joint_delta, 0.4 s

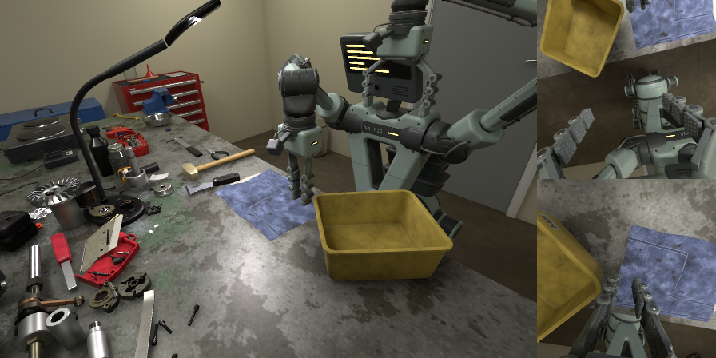R joints 128 -6 -115 53 -43 93 -128, 576 100 974, 0 0 -100, -1 -100 0, 23. L joints -18 141 65 95 -35 110 -126, 369 175 1131, 0 0 -100, 0 -100 0, 116. Torso joints 218. Camera 928 491 1316, -49 -72 -49, -80 60 -8

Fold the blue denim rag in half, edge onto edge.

R479514493549483455524500
